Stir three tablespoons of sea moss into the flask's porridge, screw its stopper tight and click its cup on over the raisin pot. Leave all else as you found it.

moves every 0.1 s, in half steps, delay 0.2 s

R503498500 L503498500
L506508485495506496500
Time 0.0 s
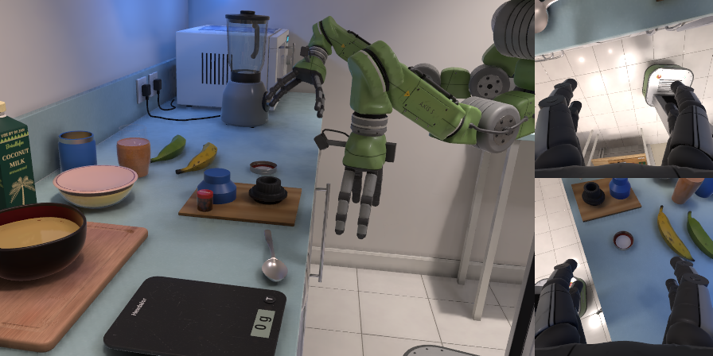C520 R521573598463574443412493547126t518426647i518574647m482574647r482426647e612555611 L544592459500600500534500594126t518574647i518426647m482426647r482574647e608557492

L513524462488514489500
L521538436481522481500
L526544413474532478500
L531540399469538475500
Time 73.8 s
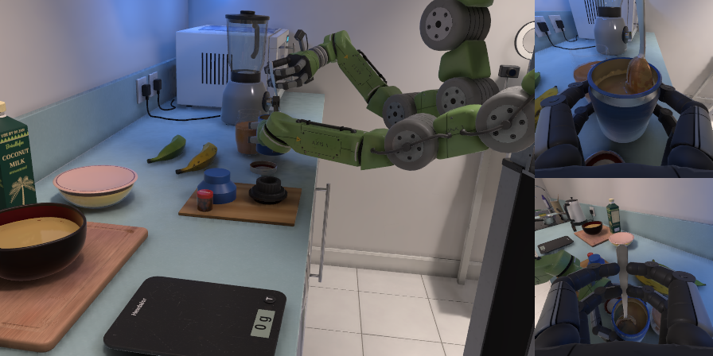C520 R504555582426531441438503579007t518488630i518511630m482510631r482490630e590567562 L506591586495527596600500505076t519546646i518454646m482453647r482548647e573564482

R470512503
R498478526
R526452539
R545446533
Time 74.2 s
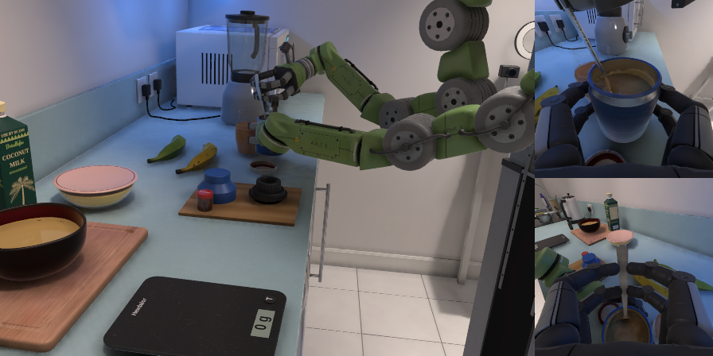C520 R496562579426531440438504578007t518488629i518511630m482510631r482489630e588570561 L506591586495527596600500505076t519546646i518454646m482453647r482548647e573564482

R550454516
R536484491
R512514469
R481542459
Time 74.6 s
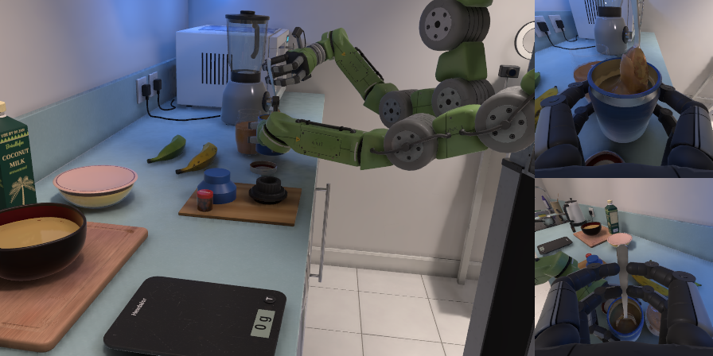C520 R504552585426531441438503579007t518488629i518511630m482511631r482490630e589566565 L506591586495527596600500505076t519546646i518454646m482453647r482548647e573564482

R459552461
R458538479
R470512503
R497478528
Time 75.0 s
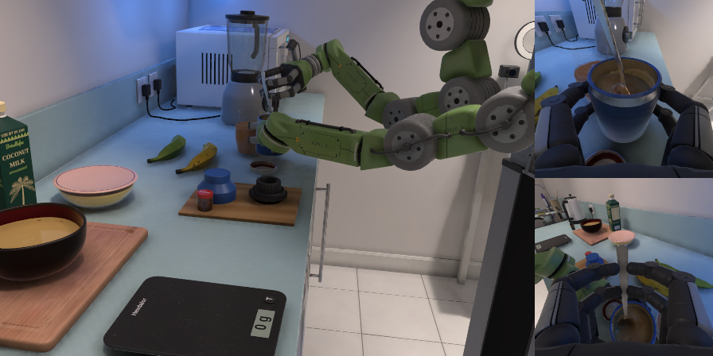C520 R497562578426531440438504578007t518488629i518511630m482511631r482490630e590570560 L506591586495527596600500506076t519546646i518454646m482453647r482548647e573564482

R525452538
R545446533
R553454516
R537484490
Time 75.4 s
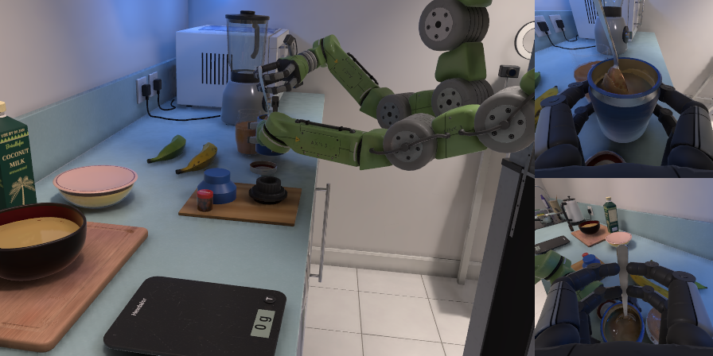C520 R499556584426531440438504578007t518488629i518511630m482511631r482490630e588568564 L506591587495527596600500505076t519546646i518454646m482453647r482548647e573564482

R511516468
R481542459
R459552461
R458538479
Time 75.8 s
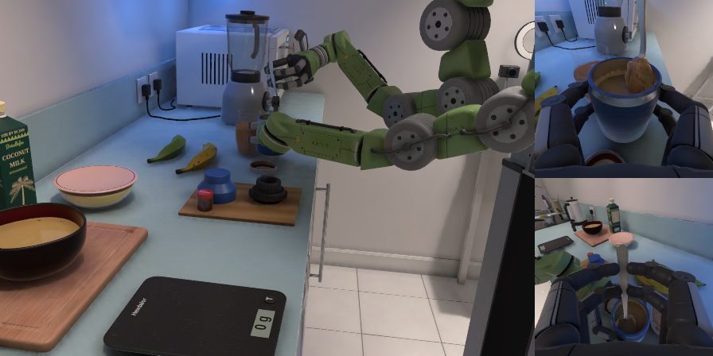C520 R503557580426531440438503579007t518488629i518511630m482511631r482490630e591569560 L506591586495527596600500505076t519546646i518454646m482453647r482548647e573564482

R469512505
R498478526
R525452538t500502500i500494496r500506497
R545446533e498482526 Le497496500
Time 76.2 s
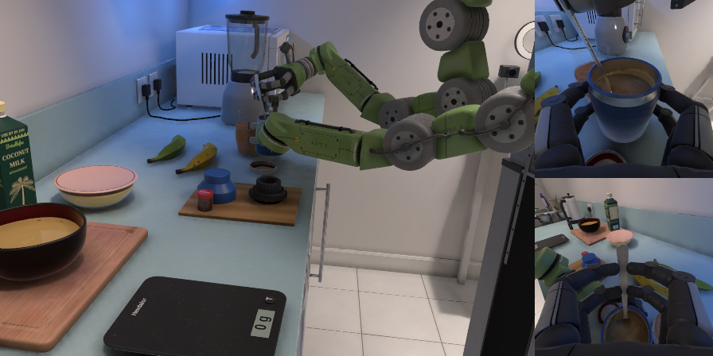C520 R496561580426531440438504578007t518488629i518511630m482511631r482490630e588569562 L506591586495527596600500505076t519546646i518454646m482453647r482548647e573564482

R553454516
R536484491
R511516468
R482540457
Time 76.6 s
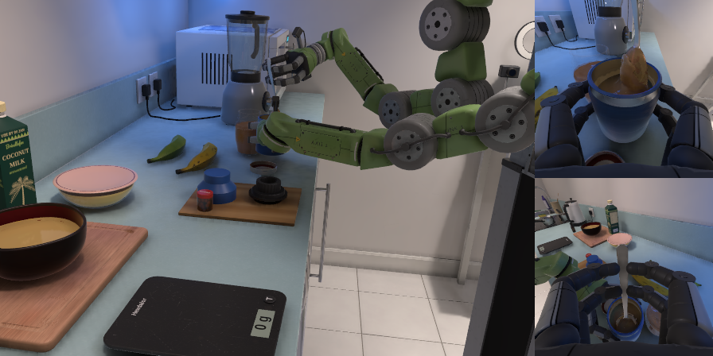C520 R504553585426531441438503579007t518488630i518511630m482511631r482490631e590567564 L506591586495527596600500505076t519546646i518454646m482453647r482548647e573564482

R461550459
R457538481
R469512505
R498480526
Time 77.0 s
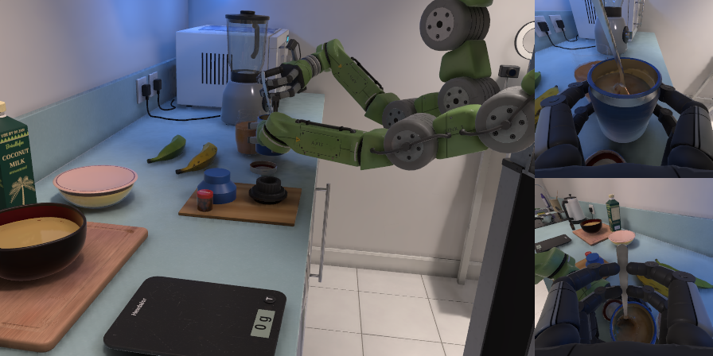C520 R499561577426531440438504578007t518488630i518511630m482511631r482490631e590571559 L506591586495527596600500506076t519546646i518454646m482453647r482548647e573564482

R526452539
R545444533
R553454516
R537484490
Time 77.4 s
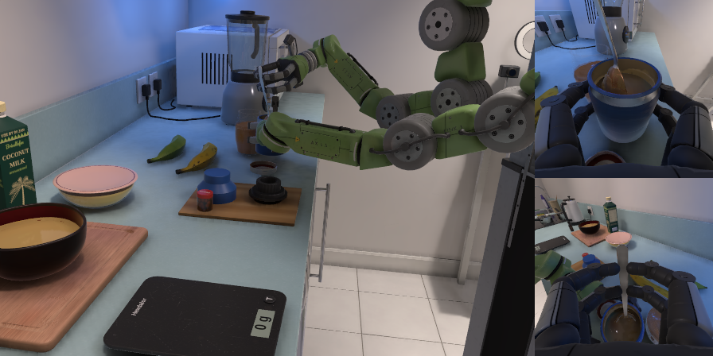C520 R499556584426531440438504578007t518488630i518511630m482511631r482490631e587568564 L506591587495527596600500505076t519546646i518454646m482453647r482548647e573564482

R511516468
R481542459
R459552461
R458538479
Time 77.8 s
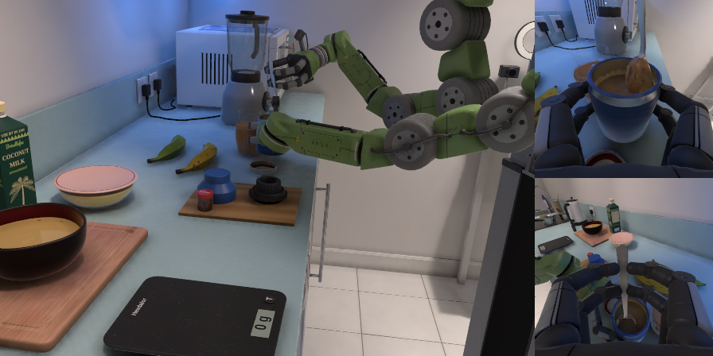C520 R503557580426531440438503579007t518488630i518511630m482511631r482490631e591569560 L506591586495527596600500505076t519546646i518454646m482453647r482548647e573564482

R470512503
R497478528
R525452538
R545446533
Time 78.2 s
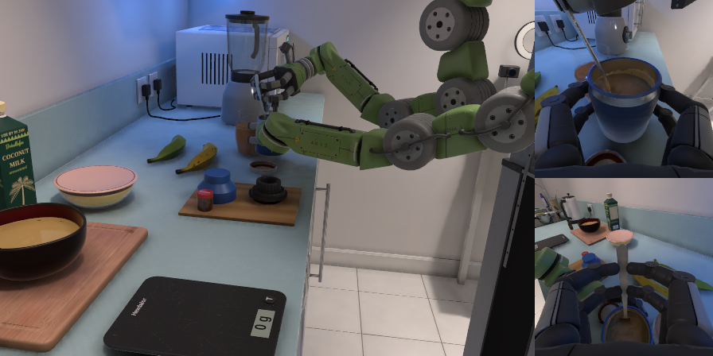C520 R496562579426531440438504578007t518488630i518511630m482510631r482490631e588571561 L506591586495527596600500505076t519546646i518454646m482453647r482548647e573564482

R553454516
R537484490
R511514468
R481542459
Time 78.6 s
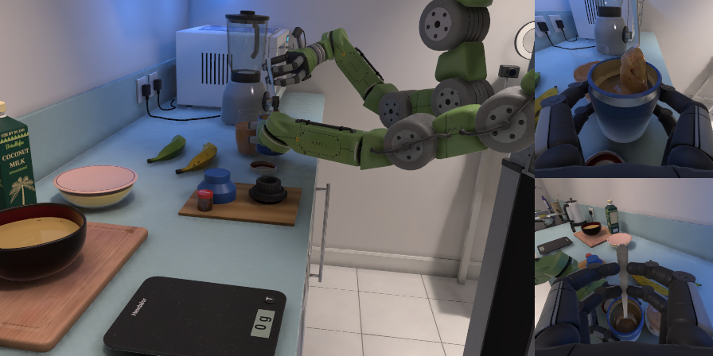C520 R504552585426531441438503579007t518488630i518511630m482511631r482490631e589566565 L506591586495527596600500505076t519546646i518454646m482453647r482548647e573564482

R462552460
R473534476
R494510491
hold
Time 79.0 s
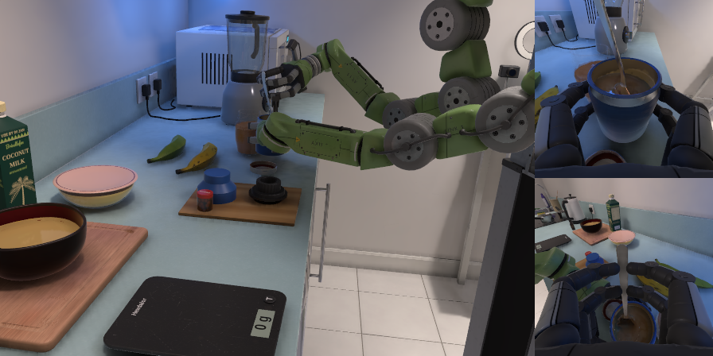C520 R499561578426531440438504578007t518488630i518511630m482511631r482490631e590570559 L506591586495527596600500506076t519546646i518454646m482453647r482548647e573564482

hold
hold
hold
hold
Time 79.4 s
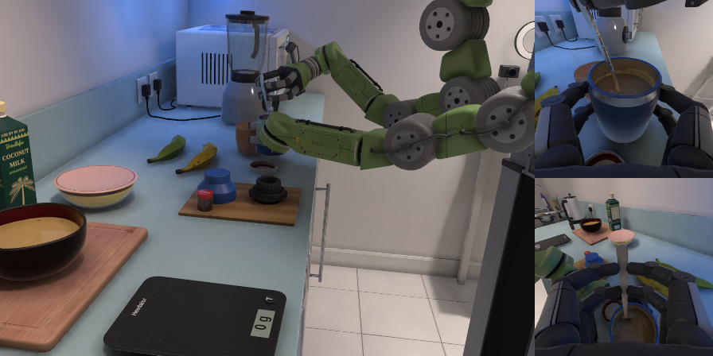C520 R499562577426531440438504578007t518488630i518511630m482510631r482490631e590571559 L506591586495527596600500505076t519546646i518454646m482453647r482548647e573564482

hold
hold
hold
hold
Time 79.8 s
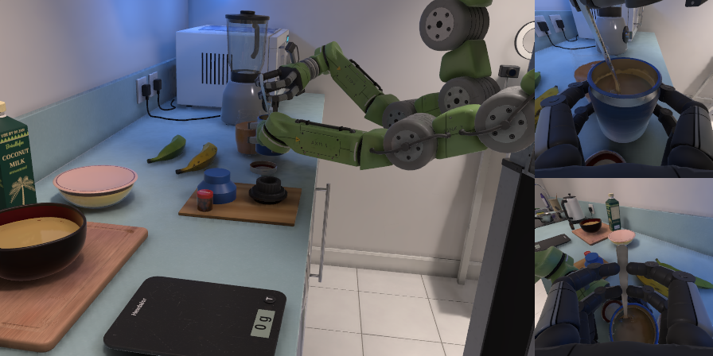C520 R499562577426531440438504578007t518488630i518511630m482510631r482490631e590571559 L506591586495527596600500505076t519546646i518454646m482453647r482548647e573564482

hold
hold
hold
hold
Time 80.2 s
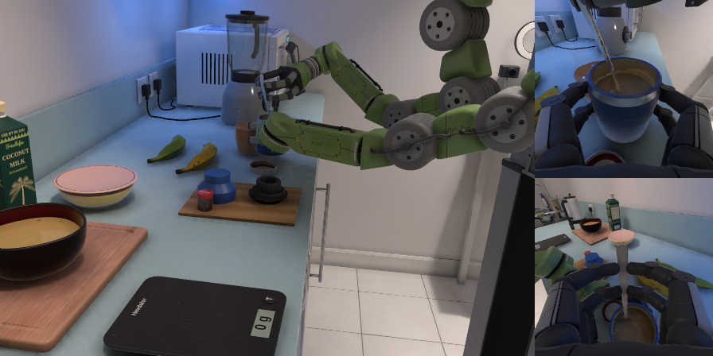C520 R499562577426531440438504578007t518488630i518511630m482510631r482490631e590571559 L506591586495527596600500505076t519546646i518454646m482453647r482548647e573564482

hold
R501490498
R488458503
R477432511
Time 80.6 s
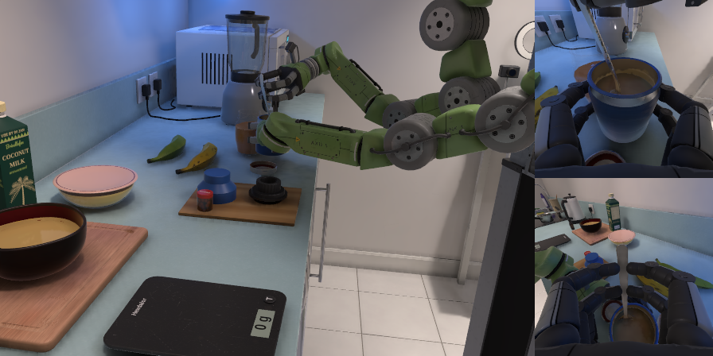C520 R499561577426531440438504578007t518488630i518511630m482510631r482490631e590571559 L506591586495527596600500505076t519546646i518454646m482453647r482548647e573564482

R497464525
R523516536
R545544533
R553546519
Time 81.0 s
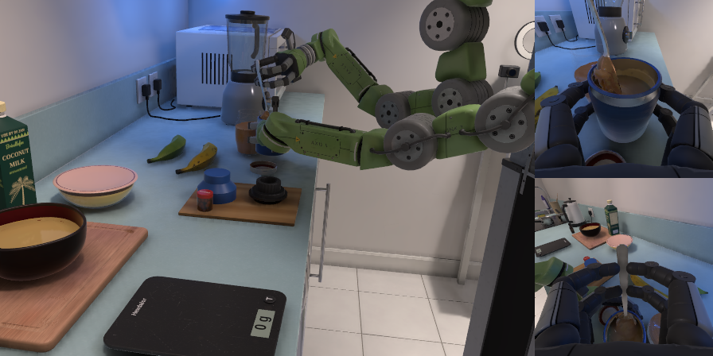C520 R498556583426531440438504578007t518488630i518511630m482510631r482490631e587567564 L506591586495527596600500505076t519546646i518454646m482453647r482548647e573564482

R536526491
R512498467
R482468457
R459448461
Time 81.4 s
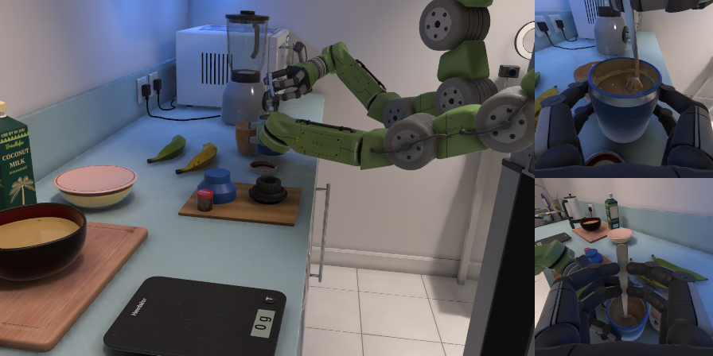C520 R505562584426531440438503579007t518488630i518511630m482511631r482490631e591570562 L506591587495527596600500505076t519546646i518454646m482453647r482548647e573564482

R457450481
R468466504
R498498526
R526528539
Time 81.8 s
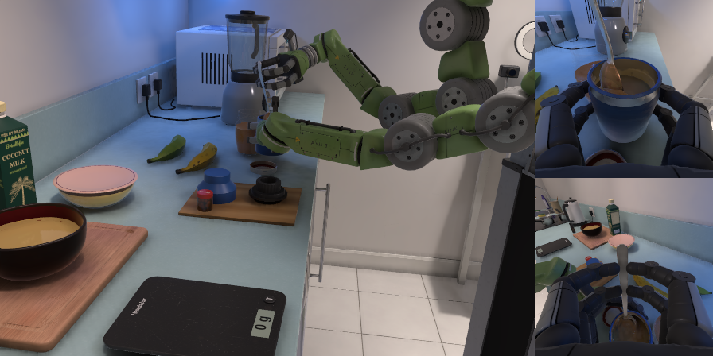C520 R495553579426531440438504578007t518488630i518511630m482510631r482490631e587567563 L506591586495527596600500505076t519546646i518454646m482453647r482548647e573564482

R545546533
R553546516
R537526490
R511498468
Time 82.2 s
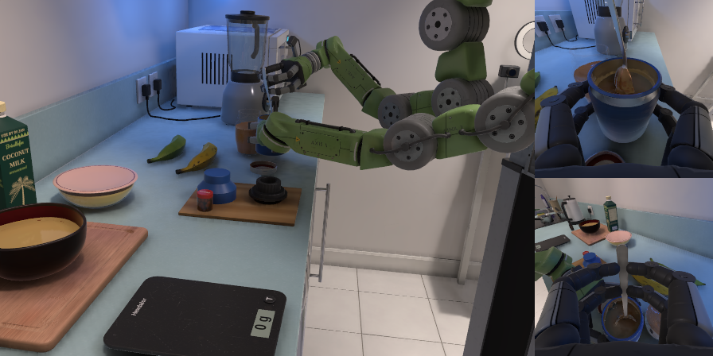C520 R502560585426531440438504578007t518488630i518511630m482510631r482490631e588568564 L506591587495527596600500505076t519546646i518454646m482453647r482548647e573564482

R481468459
R459448461
R458450479
R470466503
